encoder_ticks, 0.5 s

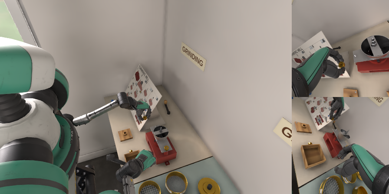R joints 50 45 -93 124 8 -51 60, 342 6 138, 14 10 -98, 75 63 17, 35, tips 15 22 124, 23 72 125, 7 72 125, -10 41 66, -21 39 60. L joints -6 13 -1 122 -4 -78 28, 431 270 167, 6 0 -100, -93 -35 -6, 18, tips 15 -31 123, 24 -64 125, 6 -65 125, -10 -43 56, -22 -42 51. Torso joints 407. Base. Camera 220 -404 906, 24 73 -64, 94 -33 -2
2613,2563,995,3458,2135,1471,2733,35,15,22,124,23,72,125,7,72,125,-10,41,66,-21,39,60,1976,2194,2036,3439,2003,1161,2362,18,15,-31,123,24,-64,125,6,-65,125,-10,-43,56,-22,-42,51,407,0,0,2048

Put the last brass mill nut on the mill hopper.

2612,2562,995,3459,2133,1468,2734,35,15,21,124,24,73,125,6,73,125,-10,41,65,-21,39,60,2153,2194,1874,3271,1879,1057,2616,3,17,-43,120,23,-57,123,6,-59,123,-10,-43,56,-22,-42,51,407,0,0,2048
